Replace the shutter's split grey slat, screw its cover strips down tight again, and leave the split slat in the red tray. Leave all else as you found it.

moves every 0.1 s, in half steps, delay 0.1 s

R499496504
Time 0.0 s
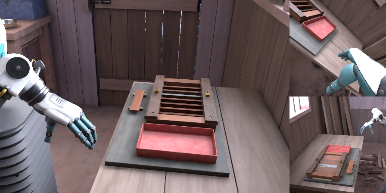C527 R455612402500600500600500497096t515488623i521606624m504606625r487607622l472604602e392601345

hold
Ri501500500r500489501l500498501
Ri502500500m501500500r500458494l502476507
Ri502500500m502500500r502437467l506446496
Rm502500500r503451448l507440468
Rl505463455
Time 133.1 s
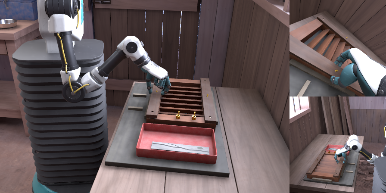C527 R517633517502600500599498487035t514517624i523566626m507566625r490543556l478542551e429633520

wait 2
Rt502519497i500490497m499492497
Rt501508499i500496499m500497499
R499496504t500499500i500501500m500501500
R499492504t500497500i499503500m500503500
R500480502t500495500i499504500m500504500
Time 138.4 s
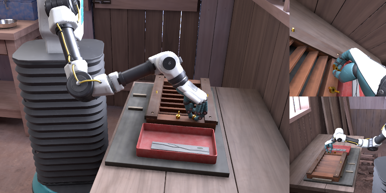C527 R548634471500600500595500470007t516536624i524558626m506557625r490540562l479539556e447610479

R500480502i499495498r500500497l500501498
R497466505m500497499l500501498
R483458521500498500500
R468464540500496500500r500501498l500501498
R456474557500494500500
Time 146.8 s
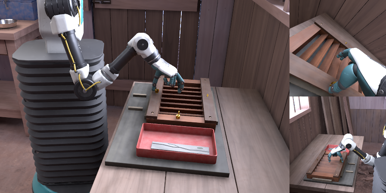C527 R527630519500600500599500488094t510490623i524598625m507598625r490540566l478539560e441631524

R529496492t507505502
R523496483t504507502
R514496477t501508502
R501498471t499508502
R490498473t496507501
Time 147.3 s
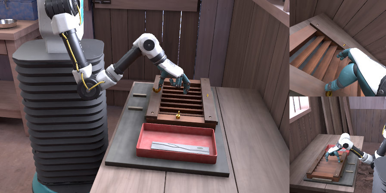C527 R532630516500600500599500487090t522493624i524598625m507598625r490540566l478539560e445629520

R478498478t494505501
R472498487t491502500
R467498498t490498499
R467496509t492495499
R473496520t494492498
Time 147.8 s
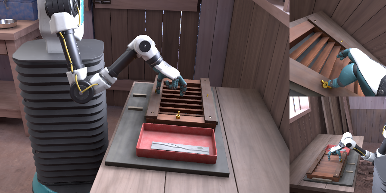C527 R527630512501600500599499487079t515504626i524598625m507598625r490540566l478539560e440629510

R481496528t497490498
R495498532t501491498
R505498532t503492499
R507498522t505494499
Rt507497500
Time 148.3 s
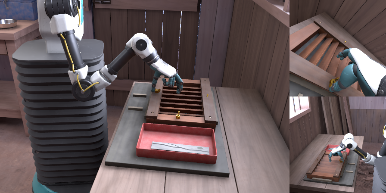C527 R525630518500600500599500488091t508492623i524598625m507598625r490540566l478539560e439631521

Rt508500501
Rt507502501
Rt506504501
Rt505505501
Rt505505501
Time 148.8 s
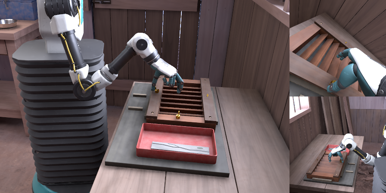C527 R526630518500600500599500488092t515492623i524598625m507598625r490540566l478539560e440631523

Rt504504501
Rt503504501
R505496505
R514496510
R525496508t501503501
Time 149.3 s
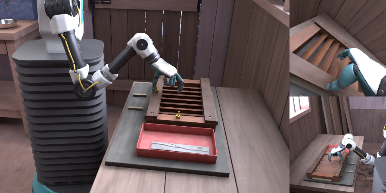C527 R526630519500600500599500488089t517494624i524598625m507598625r490540566l478539560e440631523

R529498501t501504501
R525498490
R517496479t499505501
R508496473
R499496471t497504501
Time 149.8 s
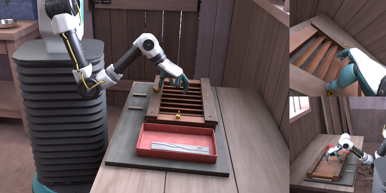C527 R532630517500600500599500487088t519495625i524598625m507598625r490540566l478539560e445630522

R488498474t496503501
R476498482t494501500
R469498491
R467496502t494497499
R470496513t495494498
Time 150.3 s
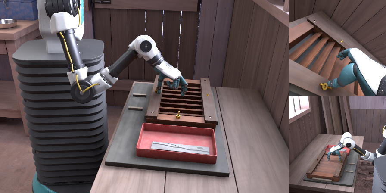C527 R528630512501600500599499487080t516503626i524598625m507598625r490540566l478539560e439629510

R476498523t496492498
R485498529t499491498
R497498532t502492499
R509496531t504493499
R519496525t506495499
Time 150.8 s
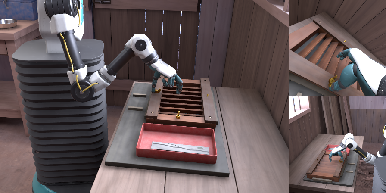C527 R525630517500600500599500488089t509494624i524598625m507598625r490540566l478539560e438631519

R525496516t508498500
R528498505t508501501
R527496492t507504502
R523496483t504506502
R514496477t502509502
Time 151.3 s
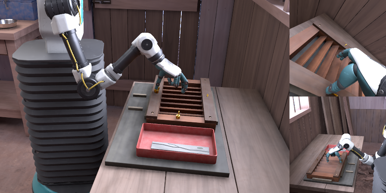C527 R531630518500600500599500488096t518487623i524598625m507598625r490540566l478539560e444630524

R503498472t498510502
R490498473t495509502
R479498476
R472500487t490503500
R467498498t489499499
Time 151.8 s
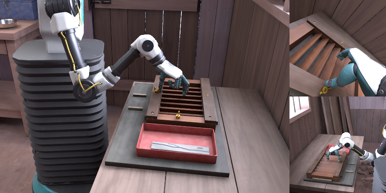C527 R530630512500600500599500487080t521503626i524598625m507598625r490540566l478539560e441629511

R467498511t490494498
R473496520t493492498
R481498526t496490498
R491498529t500490499
R500498527t503491499
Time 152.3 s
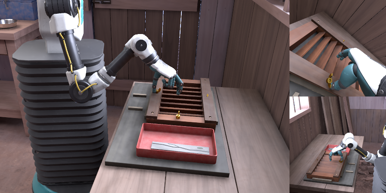C527 R525630515501600500599499487085t508498624i524598625m507598625r490540566l478539560e438630515

R507498522t506494499
R508496516t507497500
R505496512t508499501
R504496509t508501501
Rt507504501
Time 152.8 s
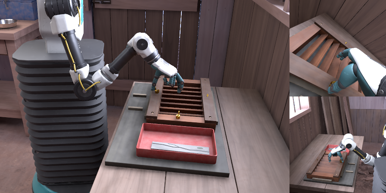C527 R526630519500600500599500488094t512489623i524598625m507598625r490540566l478539560e440631524

Rt506505501
Rt504505501
Rt503505501
Rt502505501
hold
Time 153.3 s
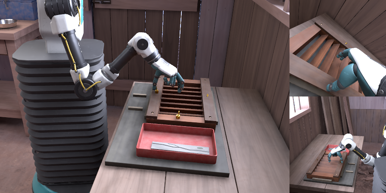C527 R526630519500600500599500488090t517493624i524598625m507598625r490540566l478539560e441631525

Rt501504501
Rt501504501
hold
R501496502t500504501
R505496503
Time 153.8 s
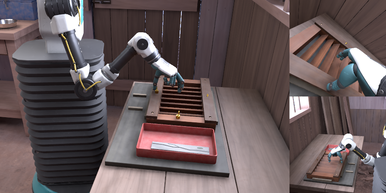C527 R526630519500600500599500488088t517495624i524598625m507598625r490540566l478539560e441631525

R507496504t499504501
R509498504
R510498502
R508498500
R509496498t500505501
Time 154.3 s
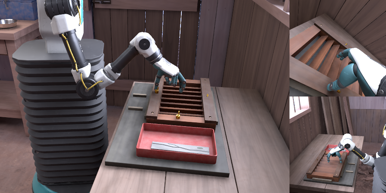C527 R528630519500600500599500488090t515494624i524598625m507598625r490540566l478539560e442631525

R511496498
R511496498
R509498496t499508502
R510496494t499510502
R508496494t498510502
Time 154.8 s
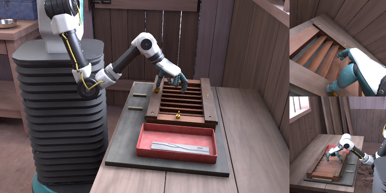C527 R530630518500600500599500487091t517492624i524598625m507598625r490540566l478539560e444630524

R506498493
R506498491t497510501
R504498491t496511501
R505496489t494511501
R503496488t493511501
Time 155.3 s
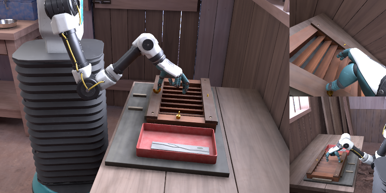C527 R531630517500600500599500487090t520494624i524598625m507598625r490540566l478539560e444630520

R503496488498498500500t492511502
R500498502500500500500t489511502
R503498505t487512501
R504498501498498500500t487512501
Rt488511500
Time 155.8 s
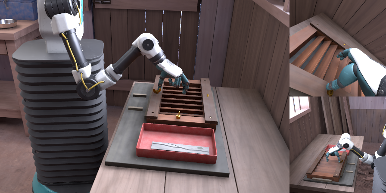C527 R531630517500600501599500486089t518494625i524598625m507598625r490540566l478539560e444630520

hold
Rt487512500
R503496497
R503490505498494500500t486512501
R502482511498492500500t485513501
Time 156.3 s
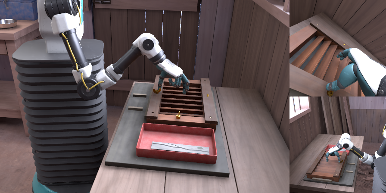C527 R532630517500600500599500486089t518494624i524598625m507598625r490540566l478539560e445630521

R500470498
R499460477
R502466441t489507499
R503482410t486504498
R504496398t505493499
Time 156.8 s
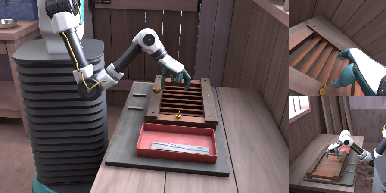C527 R532624510501600499599499488077t505506625i524598625m507598625r490540566l478539560e447627513

R503498402t510490500
R504500404t510491500
R505504402
R506506407
R506506413
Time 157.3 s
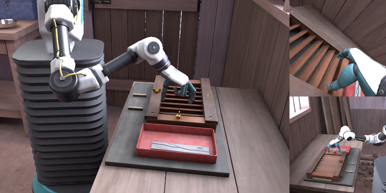C527 R533626482500600500599500489088t515495624i524598625m507598625r490540566l478539560e433596463

R506504432
R505502454
R503498478
R501496494
R500496500
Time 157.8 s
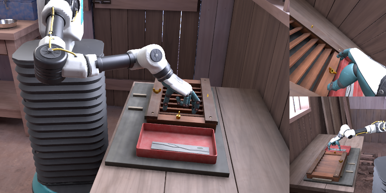C527 R534627472500600500599500489088t515495624i524598625m507598625r490540566l478539560e431578454

hold
hold
hold
R500498502500502500500t500503500i500496500m500497500
R500500502500504500500t500512500i500488500m500488500
R497500503500506500500i500488500
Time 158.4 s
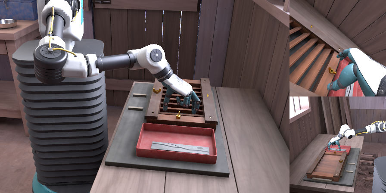C527 R534627471500600500599500488083t515497625i524595625m507596625r490540566l478539560e431578454

R497500503500508500500t500511500i500488500m500488500
R497500503500510500500t500511500i500488500m500488500
R499502504500512500500t500510500i500488500m500488500
R499502504500512500500t500510500i500488500m500488500
R499502504500512500500t500510500i500495500m500495500
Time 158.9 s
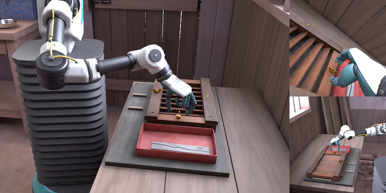C527 R534628472500600500598500480044t515516625i524574625m507575626r490540566l478539560e431584456

R498502501498510500500t500509500i500495500m500494500
R498506501500508500500t500501499m500497499
R500506502500506502500t500505498i499493499m500493498r500501498l501501498
R500506502t500502500i500499500m500499500r500501500l501500500
R500506502t500506500i500499500m500499500r500500499l500500499
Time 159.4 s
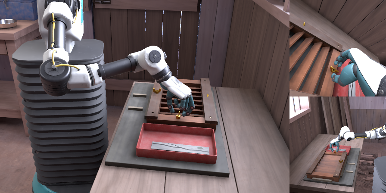C527 R534630472499600500596501473026t515525623i523566625m507566624r490540565l479539559e432592460

R498506501t500500501i500502500m500502501r500500501l500500501
R500506502i500501500
R500506502r500500501
R500504502
R499504504
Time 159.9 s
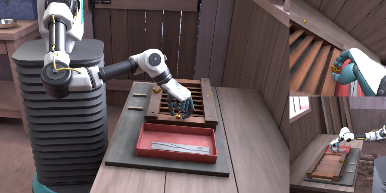C527 R534632471499600500596501473026t515526624i524567625m507568625r490540566l479539559e432596462

R499504504
R500504502
hold
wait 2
Rt500506500i500495500m500495500
hold
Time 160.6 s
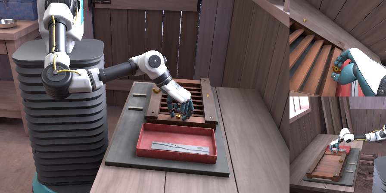C527 R534634472499600500596501473026t515526624i524567625m507568625r490540566l479539560e432597463

Ri500495500m500495500
Rt500505500i500495500m500495500
Rt500505500i500495500m500495500
Rt500505500i500495500m500495500
Ri500495500m500495500
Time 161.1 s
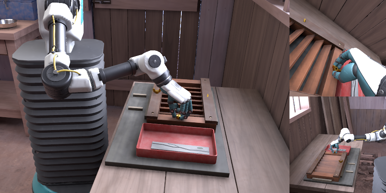C527 R534634472499600500596501473011t515533625i524559626m507560625r490540566l479539560e432597463

Rt500503499i500499499m500499499
Rt501508497i499497498m499498498r500500499l500500499
Rt501512496i499496498m499496498r500500497l500500497
Rt501513496i499494498m499495498l501500497
Rr500500497
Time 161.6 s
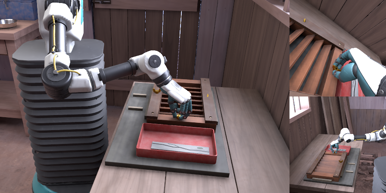C527 R534634471499600500596501473008t515535624i524558625m506558625r490540565l478539558e432597463

Rm500495498r500500497l501501498
Ri498493498l501500498
Rr500500497l500500498
Rl500500498
R500488502r500501497l500500498
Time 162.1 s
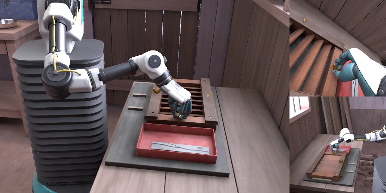C527 R534634472499600500596501473007t515536624i524558625m506557625r490540561l479540555e432597463

R500470502
R509458514r500501498l500501498
R529460536499496498500
R548474557500494498500r499501498
R560486568500492500500
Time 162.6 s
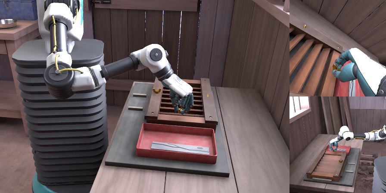C527 R538627475500600500597500474007t515536624i524558626m506557625r490541557l479541552e440605471

R563494572500492500500r500501499l500501499
R561496574500492500500
R561496574498492500500
R561496574498492500500
R559498572498492500500
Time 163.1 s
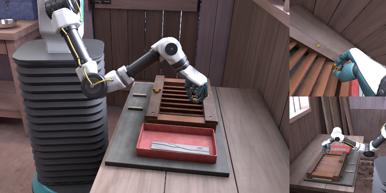C527 R552626492500600500598500480007t515536624i524558626m506557625r490542556l478542551e458617497

R558496569500492498500
R551496561500492498500t500510497r499501500
R538496546
R522496528
R507496512500498500500
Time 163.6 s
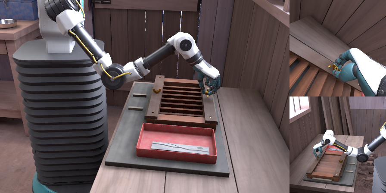C527 R566626507500600500599500487007t515536624i524558626m506557625r490543556l478542551e472615518

R499496504
hold
hold
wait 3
R496496499
hold
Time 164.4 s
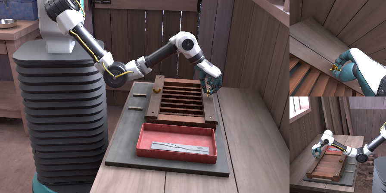C527 R567626509500600500599500488007t515536624i524558625m506557625r490543556l478542551e473614519

hold
hold
R499496504
R498496508
R499496512
R499498512
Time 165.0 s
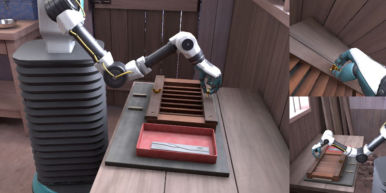C527 R567626509500600500599500488007t515536624i524558625m506557625r490543556l478542551e473614519

R500502510
R499506506
R497508503
R498508501t499510496m500496498
R498508501
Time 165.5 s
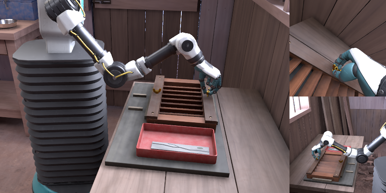C527 R567628510500600500599500488007t515536624i524558625m506557625r490543556l478542551e473615521

R498506501
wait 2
Rt500510497
Rt500505499i499497499m500498499
R500498502t500499500i500501500m500501500
R504498501t500498500i500502500m500502500
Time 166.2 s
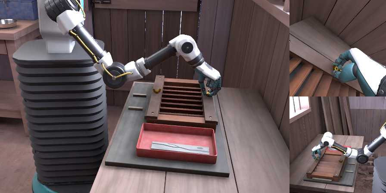C527 R568630510500600500599500488008t514535624i523558625m506557625r490543556l478542551e472616521

R508496502t500496500i500504500m500504500
R515496499t500489500i500512500m500512500r500499502l500499502
R521496499t501475499i500518500m500522500r501497504l500499503
R525496498t502462497i500526501m500527501r500498506l501498506
R525496500t501467498i500527500m500528500r500499504l500499504
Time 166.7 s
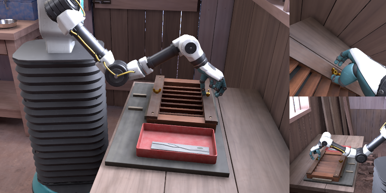C527 R572630510499600500599501488057t515508624i524578626m506580626r490540560l478540554e475613521

R523494499t500486499i500520499l500500502
R516494500t500500501r500500502l500500502
R508494500r500500502
Rt500502501r500500502
Rr500500502l501500502
